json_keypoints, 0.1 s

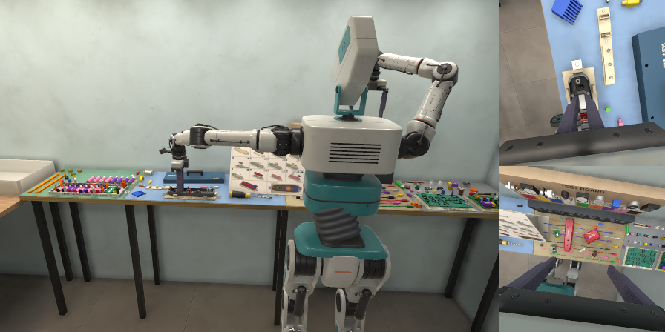R 405 -173 425, 0 0 -100, 0 -100 0, 128. L 332 707 37, 0 1 -100, 100 1 0, 18. Base. Camera -1081 322 712, 93 3 -35, 4 -100 2
{"right": {"points": [405.6, -173.3, 544.5, 405.5, -99.2, 424.5, 405.4, -247.2, 424.5]}, "left": {"points": [332.4, 705.5, 157.1, 351.4, 707.1, 37.1, 313.4, 706.8, 37.1]}, "base": [0.0, 0.0, 0.000]}

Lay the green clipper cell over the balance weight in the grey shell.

{"right": {"points": [405.4, -173.4, 544.5, 405.4, -99.4, 424.6, 405.3, -247.4, 424.5]}, "left": {"points": [332.1, 704.2, 181.9, 351.3, 705.8, 62.0, 313.2, 705.6, 61.9]}}
